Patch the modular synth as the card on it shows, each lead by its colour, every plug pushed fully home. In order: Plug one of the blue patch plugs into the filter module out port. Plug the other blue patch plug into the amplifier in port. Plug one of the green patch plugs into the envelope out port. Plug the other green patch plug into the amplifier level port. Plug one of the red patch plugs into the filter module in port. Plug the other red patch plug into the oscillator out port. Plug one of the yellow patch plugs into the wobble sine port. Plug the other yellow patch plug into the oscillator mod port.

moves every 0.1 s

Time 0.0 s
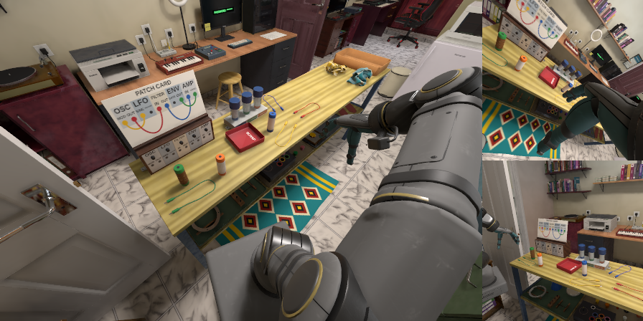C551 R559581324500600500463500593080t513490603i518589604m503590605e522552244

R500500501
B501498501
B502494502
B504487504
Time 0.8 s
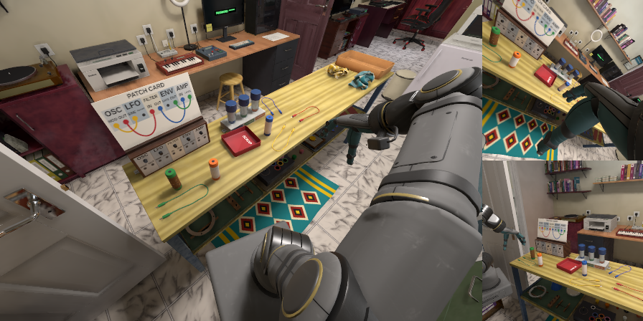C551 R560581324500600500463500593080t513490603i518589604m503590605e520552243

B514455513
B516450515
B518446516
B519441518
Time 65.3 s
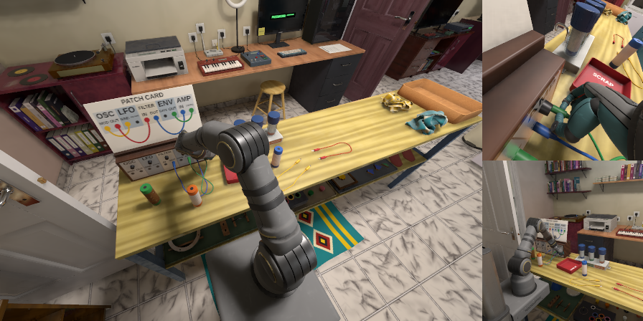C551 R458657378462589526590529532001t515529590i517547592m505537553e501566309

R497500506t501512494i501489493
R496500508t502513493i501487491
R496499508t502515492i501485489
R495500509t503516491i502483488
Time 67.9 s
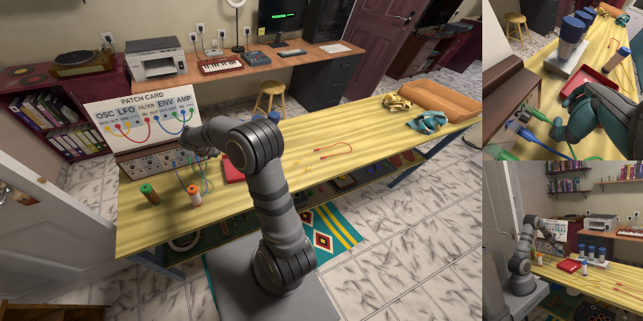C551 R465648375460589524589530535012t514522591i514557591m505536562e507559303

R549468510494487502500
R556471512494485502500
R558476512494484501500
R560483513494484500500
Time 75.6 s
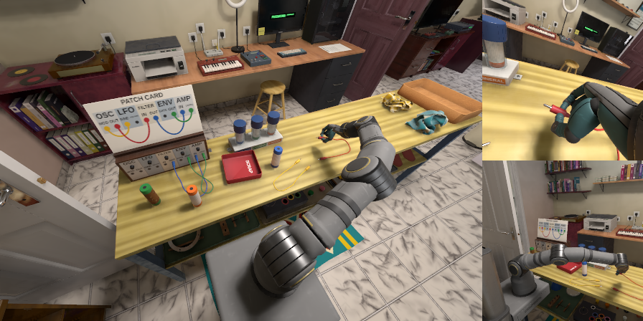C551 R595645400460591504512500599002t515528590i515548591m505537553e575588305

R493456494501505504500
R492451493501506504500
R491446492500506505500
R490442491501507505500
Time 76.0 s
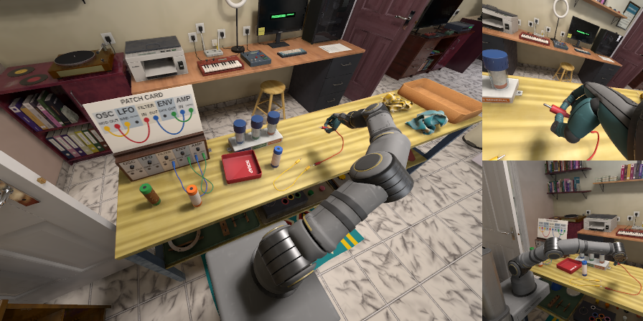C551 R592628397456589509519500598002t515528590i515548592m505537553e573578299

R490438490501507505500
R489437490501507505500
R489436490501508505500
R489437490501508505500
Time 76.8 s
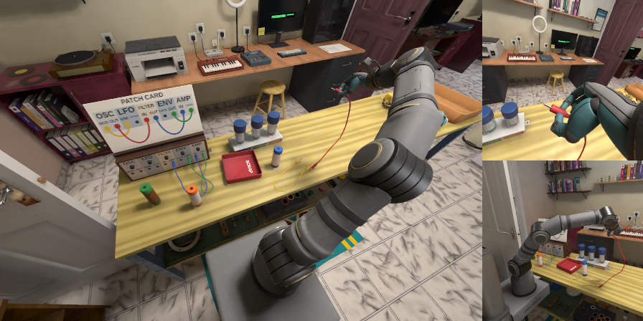C551 R585580390448582522538500592002t515528590i515548592m505537553e560561291

R487438490502508505500
R485441491502507505500t500508496i501492496
R481445493502506504500t501510495i502491495
R478450495501505503500t501512494i502490494
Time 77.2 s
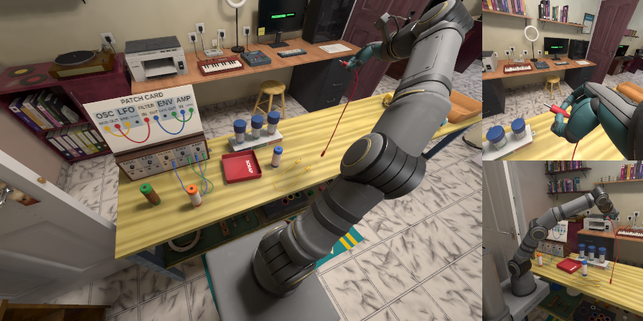C551 R579558387445579529547500588001t515528590i515547591m505537553e555558291

R473455496501504503500t501513493i502488493
R468460497501503503500t501514492i502487492
R463465498t502515491i502486491
R458470500501501501500
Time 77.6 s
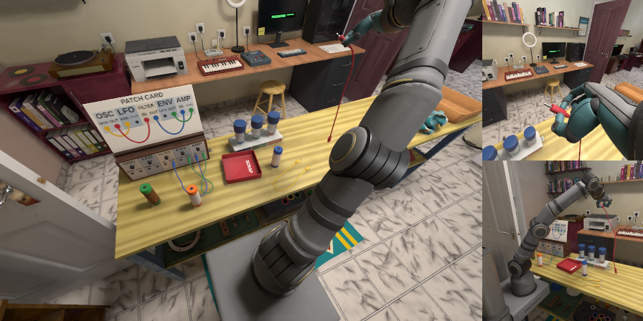C551 R568542385444576532551501586001t515529590i516547591m505537553e551557295

R453475501
R449480502500499500500
R444486502500497500500
R441490503500496499500t501514493i502487493
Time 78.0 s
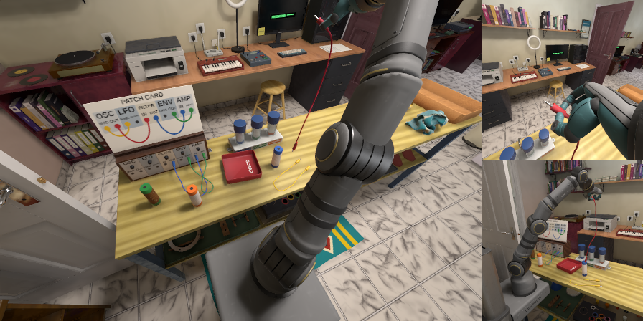C551 R549534386444576532550500587001t515529590i516547591m505537553e543554294

R438494501500496499500t502515492i503486491
R436496500499495499500t501514492i502487492
R436498498499495499500t501512493i502489493
R436498496500495500500t501511494i502490494
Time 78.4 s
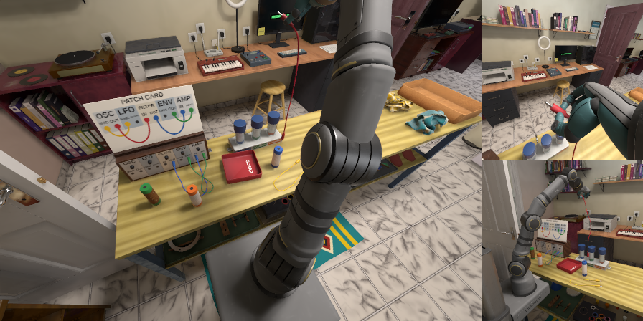C551 R529533386443577529545500589001t515529590i516547592m505537553e535551291

R437499494500495500500t501507497i501494497m500501499
R436499492500495500500
R437499491500495500500
R437499489500495500500i501493496
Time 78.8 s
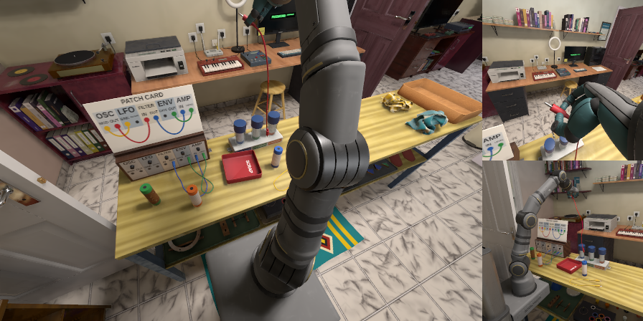C551 R502532383442577525539500592002t515529590i516548592m505538552e529549288

R438500486500495500500t501509496i502491495m500500501
R439501484500495500500t501510495i502490494
R440501481500495500500t501512494i502489493
R442501479500495500500t501510495i501490494
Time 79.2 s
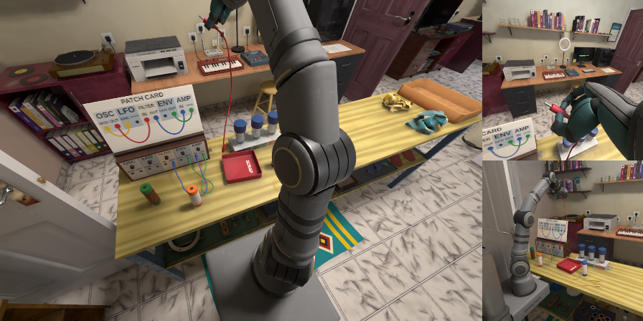C551 R479533377441578521533500594001t515529590i516547592m505538553e524549287

R444501475500495500500t501512494i502489494e491500501
R445501472500496500500t501513493i502488493
R447501469500496500500t502515492i503486492
R448501467500496500500t501513493i502487492
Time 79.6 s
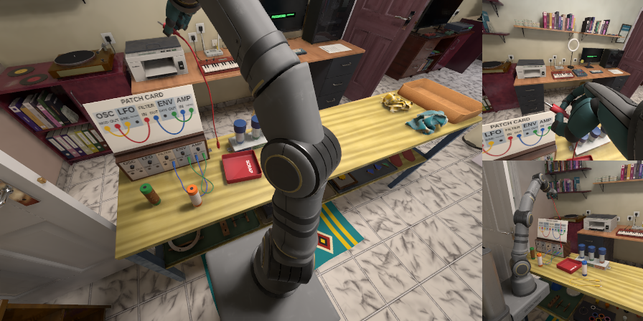C551 R458533366440578518528500596001t515529590i516547592m505538553e520549287

R451501464500497501500t501509495i501491495m500500499
R453501461499497501500t501507497i501494497
R454502458499497500500
R455502456500497500500
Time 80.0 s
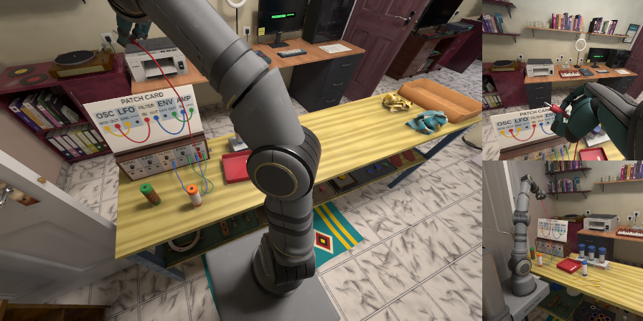C551 R440534352439578515524500597002t515529590i516548592m505538552e515550286

R456503455500498500500
R458504455
R460508458
R463512461500499499500
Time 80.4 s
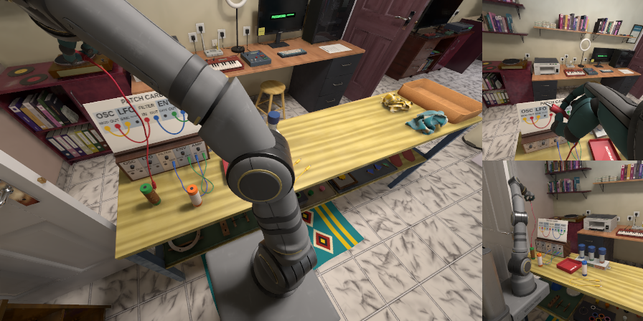C551 R423536335439578514523500597002t515529590i516548592m505538552e506552286

R466518465499500498500
R468523469499500498500
R471529474499502498500
R475534478499502497500
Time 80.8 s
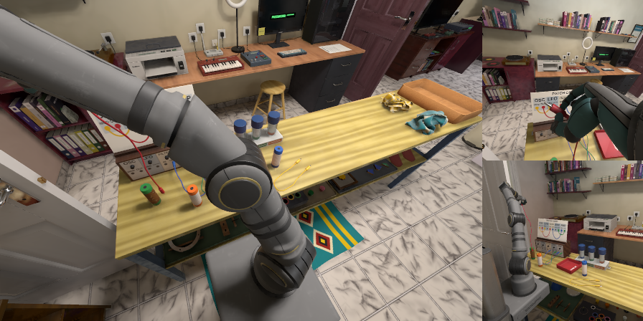C551 R411544323441579514523500597002t515529590i516548592m505538552e498554284

R478539483499503496500
R481544487499504496500e490506503
R484550492499505496500e492505507
R488554496498506495500e493505507
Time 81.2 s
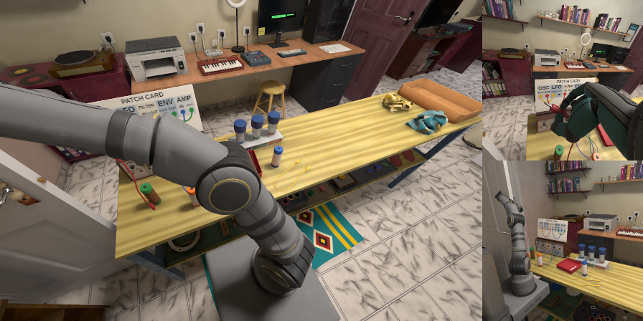C551 R403560317446582516528500596002t515529590i516548592m505538552e495556285

R492557502498507495500
R497558507498508495500t501508496i501492495m500500501
R501558512498509495500t501507497i501493496
R504556515498510495500t501508496
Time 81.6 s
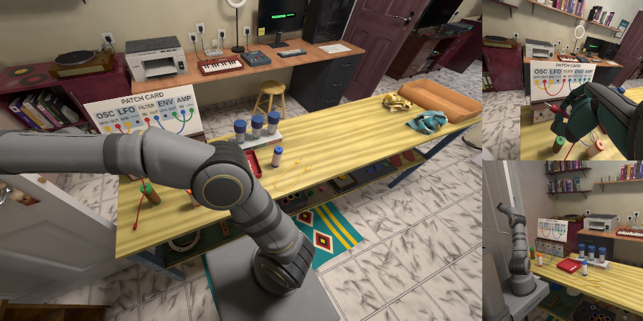C551 R401583319453586519538500593002t516529590i516548592m505538553e493558287

R506555518498511495500t501510495i501491495
R509554521499512495500t500507496i500493496
R512552525499512495500
R515550528499513495500e491513515
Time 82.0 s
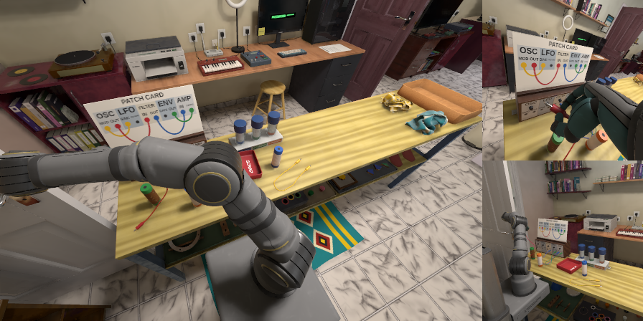C551 R404603326462589524551498586002t515528590i515547592m505538553e489562290

R518548531499513496500t501507497e492514517
R520546532499514496500e492515517
R521542532499513496500
R520538532499513496500
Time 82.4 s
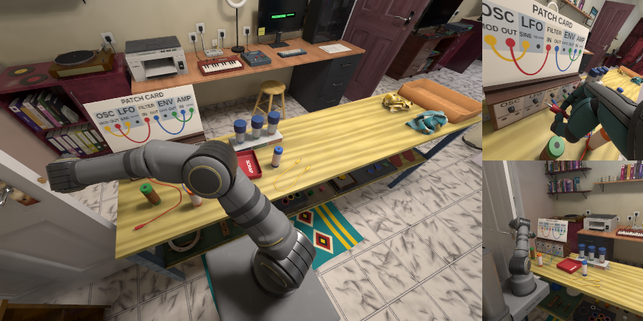C551 R411621338472591529565496576002t516528590i515547592m505538553e487567296

R519534529499512497500
R517530526499511498500
R515525522499509498500
R513522520499507498500
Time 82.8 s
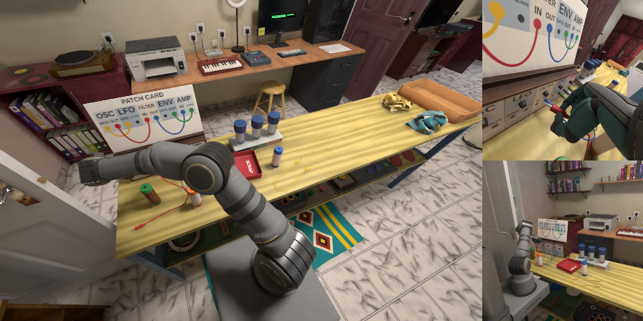C551 R417633348479593531575495566002t516528590i515547592m505538553e484572301

R512520518500507498500
R510517515500506499500
R507511510500504499500
hold
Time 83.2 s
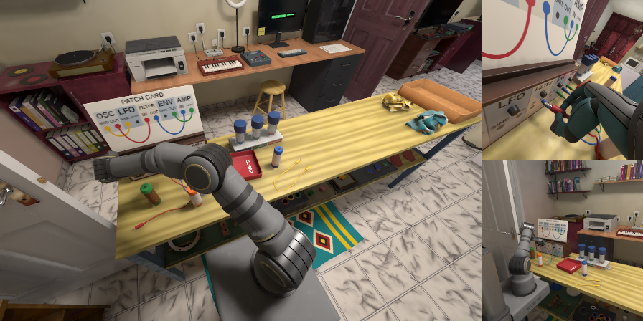C551 R421640353483593533580493560002t516528590i515547592m505538553e483576303

hold
hold
hold
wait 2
R502499500
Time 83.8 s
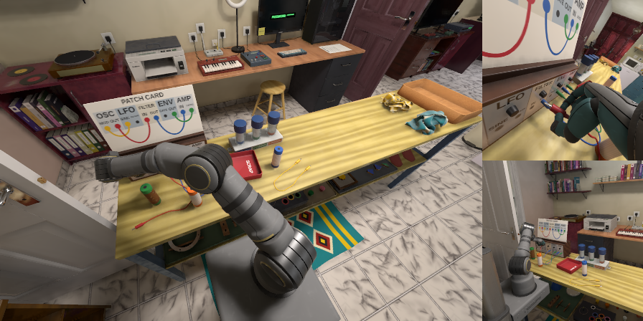C551 R421640353484593533580493560002t516528590i515547592m505538553e483576303

hold
hold
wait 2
R502499501
R503499501 B500502500
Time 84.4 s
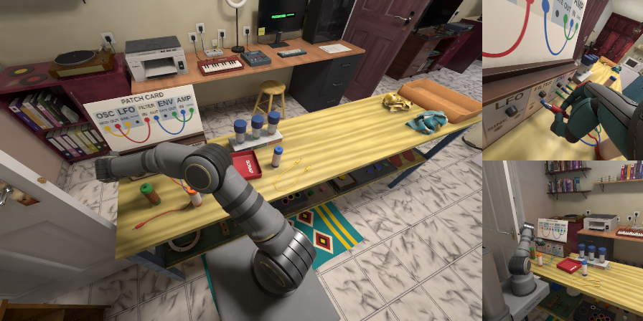C551 R422640353484593533580493560002t516528590i515547592m505538553e483576303

R505499502 B500504500
R506500502 B500506500
R508500503 B500507500
R510499504 B500508500
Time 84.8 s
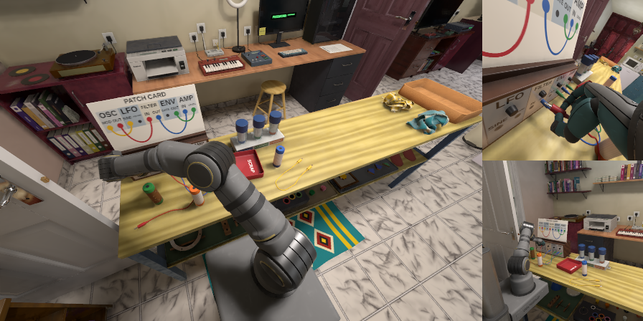C551 R424640354484593533580493560002t516528590i515547592m505538553e485575304

R511499505 B500509500
R512500505 B500511500
R513500505e510494504 B500512500
R514499506 B500513500
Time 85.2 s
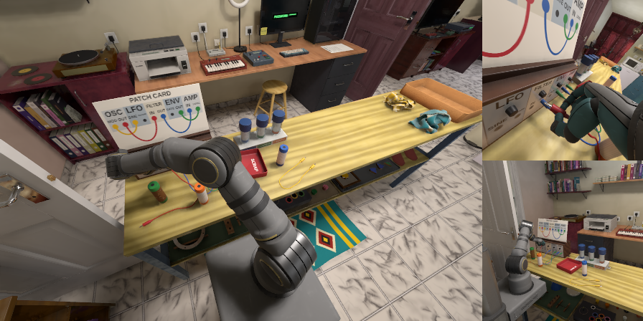C551 R428640356484593533580493560002t516528590i515547592m505538553e488572305

R515499506 B500514500
R516499507 B501515500
R517500507 B501516500
R518500507 B500516500
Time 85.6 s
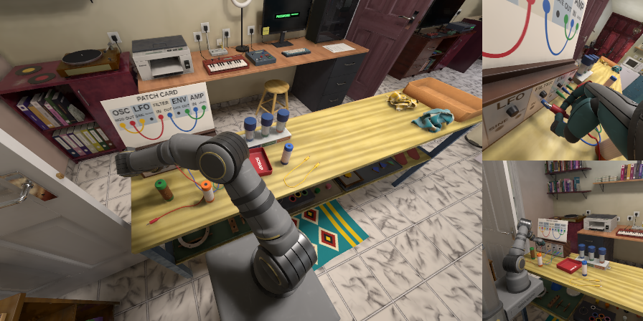C551 R434640358484593533580493560002t516528590i515547592m505538553e492569305

R519499507 B500517500
R519499507 B500517500
R519500508 B500517501
R519499507 B500517501
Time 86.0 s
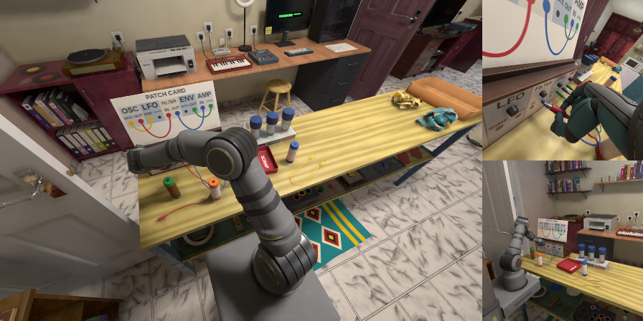C551 R441640361484593533580493560002t516528590i515547592m505538553e497566305

R519499507 B500517500
R518499507 B500517500
R518500507 B500517500
R518499507 B501516500
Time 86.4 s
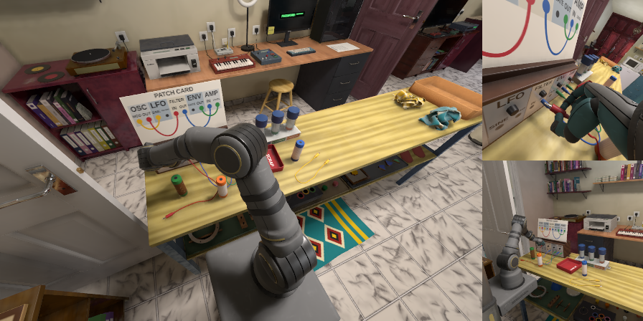C551 R447640363484593533580493560002t516528590i515547592m505538553e500563304

R517500507t499507497 B501515500
R516500507 B500514500
R515500506 B500514500
R514499505e509496501 B500513500
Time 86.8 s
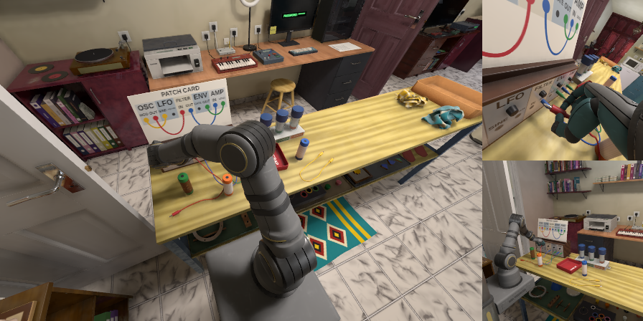C551 R453640365484593533580493560002t514528590i515547592m505538553e503561303

R513499505 B500511500
R512499505 B500510500
R510499504 B500509500
R508500503 B500507500
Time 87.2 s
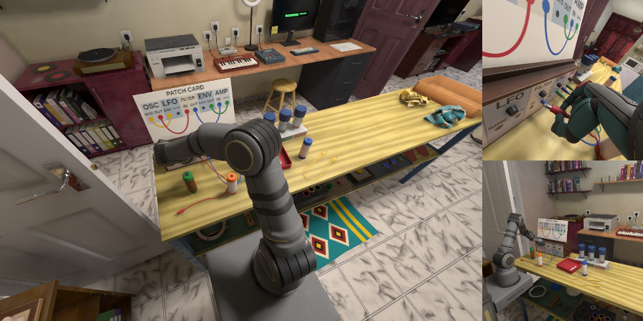C551 R457640367484593533580493560002t514528590i515547592m505538553e506560303

R507500503 B500505500
R506499503 B500504500
R504500502 B500503500
hold
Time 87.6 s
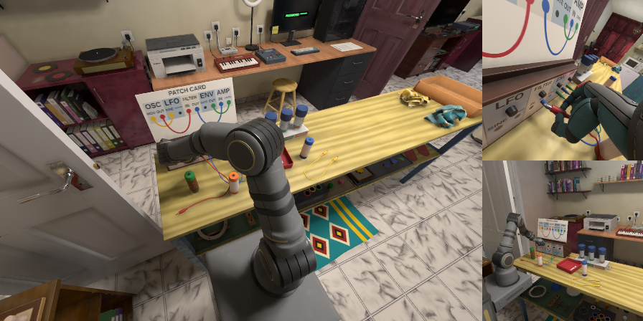C551 R459640368484593533580493560002t514528590i515547592m505538553e507559303

hold
hold
R502507503499507499500
R503515506499515497500
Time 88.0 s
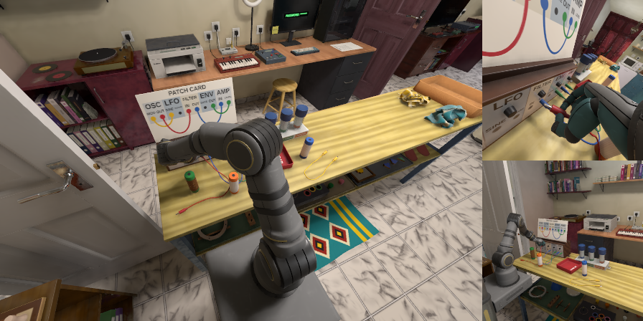C551 R459641368486593533583493556002t514528590i515547592m505538553e506560304

R502523507498520496500
R500525506498521496500
R498525507498520496500t501506497i501494497
R497524508498519496500t501508496i501493496
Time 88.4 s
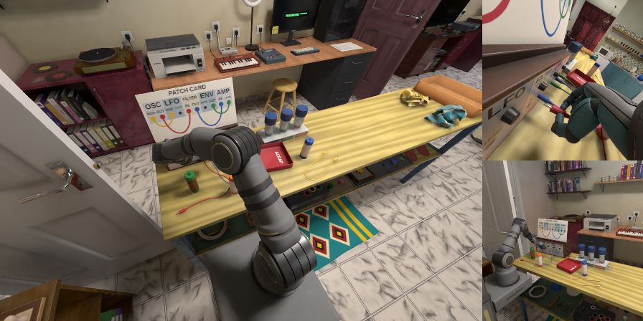C551 R459651371500595532594489532002t514528590i515547592m505538553e497570311

R497522510498514498500t502509496i502491495
R497519510499508499500t501511495i502490494
R499512507t501509496i502491495
R499505503t501508496i501493496
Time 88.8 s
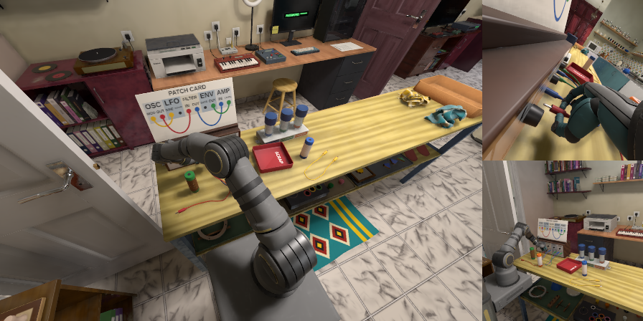C551 R458657373505595530597488523002t515529590i517547592m505538553e492580315

Rt501506497i500494497
hold
hold
hold
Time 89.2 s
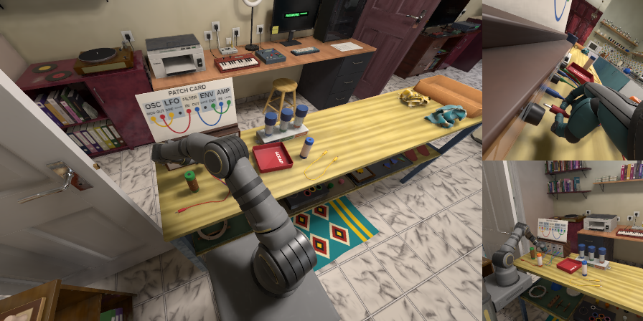C551 R458657373505595531597488523002t515528590i516547592m505538553e491581315

R501500503
R501500505499501500500
R500500506
R499500505
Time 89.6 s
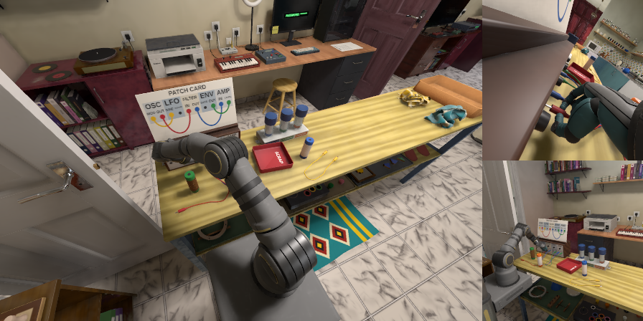C551 R458657375505595530597488522002t515528590i516547592m505538553e491582316

R498500505
R499500505
R500500504
hold
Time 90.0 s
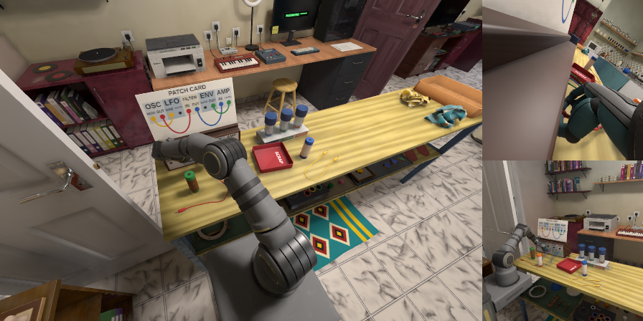C551 R457657376505595530597488522002t515528590i516547592m505538553e490583316

R500499501
Rt502508496i501493496
Rt502509495i501492495
Rt502511495i501491495
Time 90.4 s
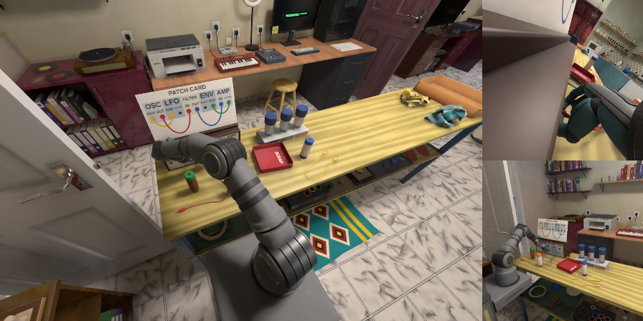C551 R457657376505595530597488522002t515528590i516547591m505538553e490583316

Rt503514493i502488493
R499500502500498500500t503519489i503484489
R498500502501495500500t503517490i503485490
R497499504502494501500t504519489i504483489
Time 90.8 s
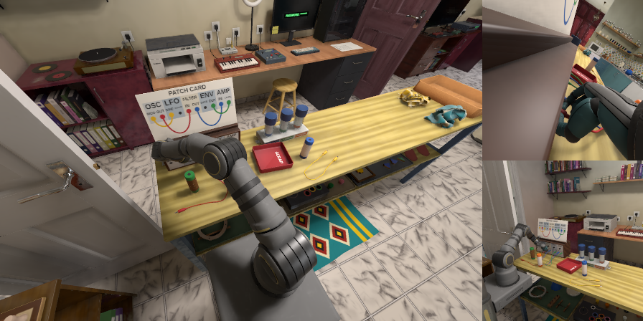C551 R457657377504595531596488526001t515529590i516547591m505538553e490583316

R497499506502494501500t504519488i504482488
R497499508502495501500
R497500509t503519488
R497500510501498500500
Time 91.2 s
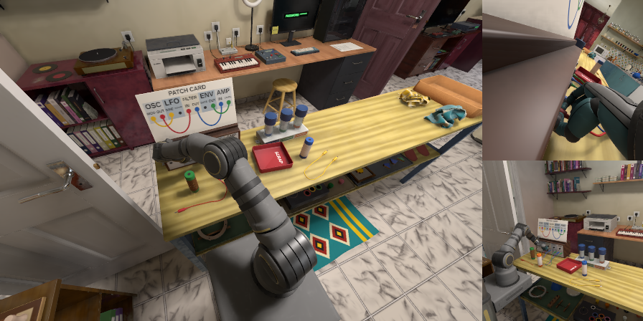C551 R456657379502594533595488530000t515530590i515547592m505538553e490582316

R496500511
R496500510
R496501509
hold
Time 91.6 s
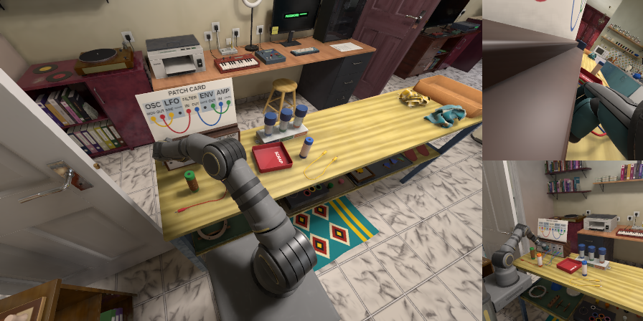C551 R455657381502594533594487531000t513530590i515548592m505538553e489583317

Rt503514492i503485491
R498500505t501505498i501494498
R499499502t501499500i500499500
R501500499t501498500i500501500
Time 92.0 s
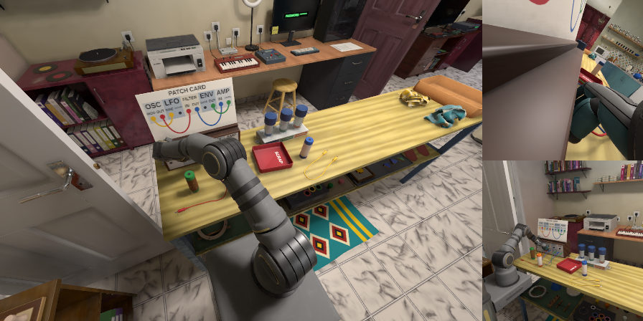C551 R455657380502594533594488531002t513529590i515549593m505538553e490583316

R502499496t501498500i500501499e505496501
R503494491t501498500i500501499
R504488487t500494500i499506499m500499501
R505484484t500495500m500499504
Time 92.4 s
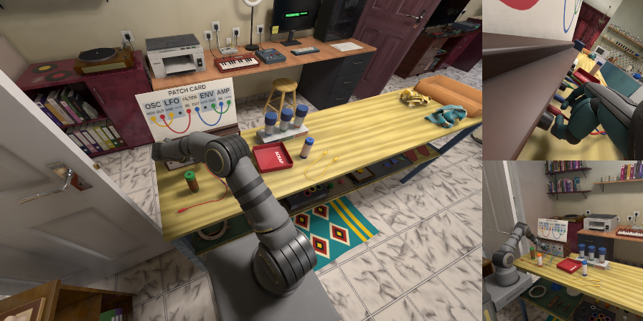C551 R456654376501594533594488531008t513525590i515553591m505538554e492580315

R506484484t501498500m500500505
R505489489i500501500m500500505
Rm500500505
Rm500499504
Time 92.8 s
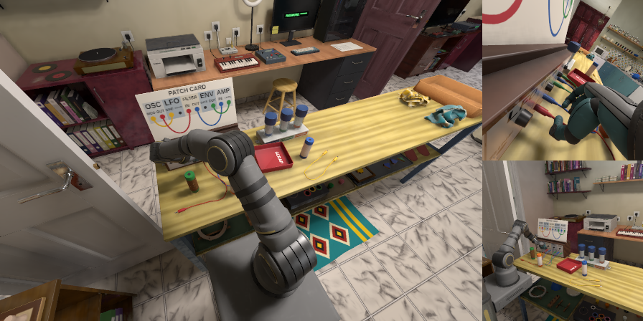C551 R458651373501594533594488531010t514524590i515556591m505537560e494575313

Rm500499503
hold
R499498500
R491490495499496500500
R483481488499491500500
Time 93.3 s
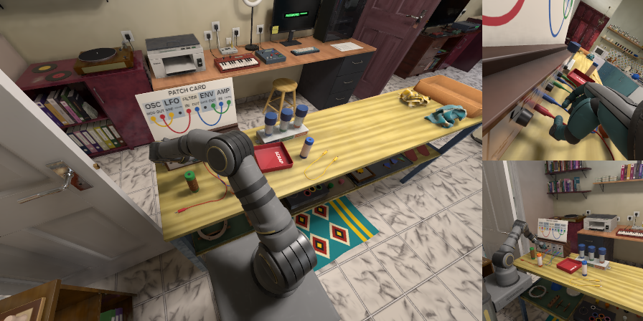C551 R457650372501594533594488532009t514524590i515556591m505536562e494575313

R476478481499483500500
R473481477499478500500
R471487475498475500500
R470493473498474500500
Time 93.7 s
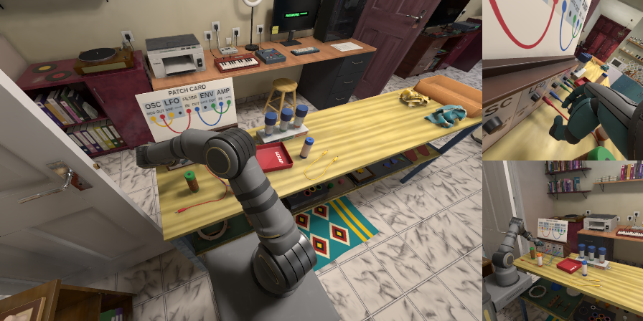C551 R446643364493595531583488555009t514524590i515556591m505536562e495568307

R470500472498474500500
R471506471498474500500e502493493
R472510471498474500500
R474513471498473500500
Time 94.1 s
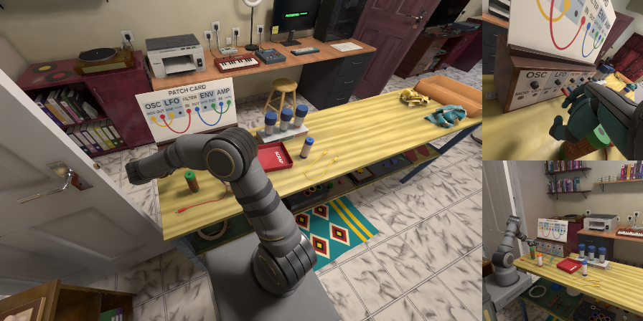C551 R435645353484596524560489580009t514524590i515556591m505536562e495565304

R479515469498473501500
R484516467498474501500
R494516465498474501500
R503516465498474502500
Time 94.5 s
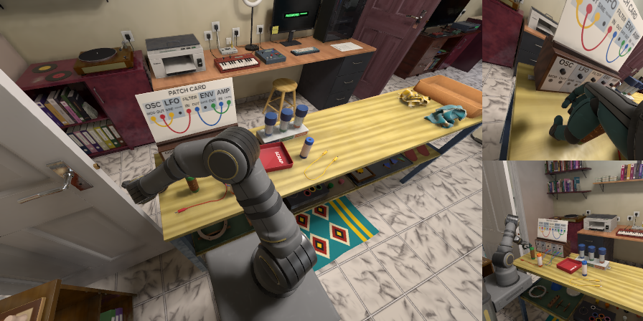C551 R428651341477596516529491595009t514524590i515556591m505536562e497562301

R515515467497474502500
R523513469497474502500
R530511473496473502500
R534509476496474503500
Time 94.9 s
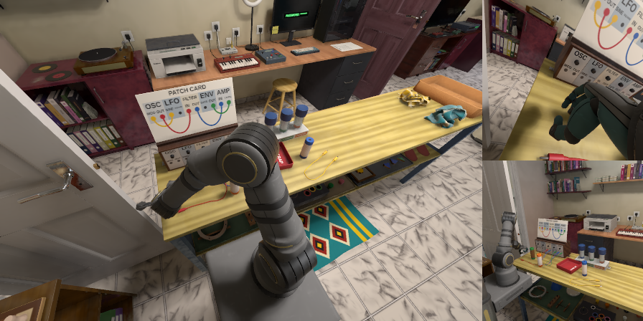C551 R434656328471596504495495600009t514524590i515556591m505536562e505555294

R534508479495475503500
R531508482495478502500
R521506489496486500500
R510503495498494500500
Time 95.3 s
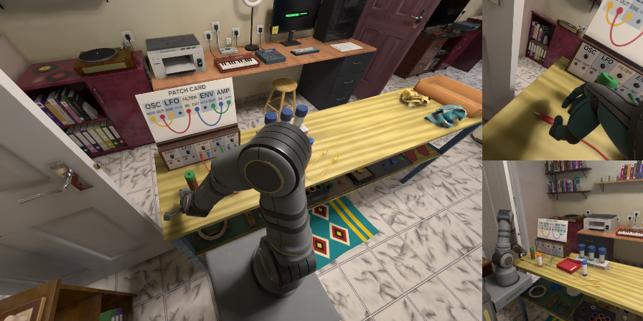C551 R445659321469595490468500595009t514524590i515556591m505536562e513551288

hold
R500499501500499500500
hold
hold
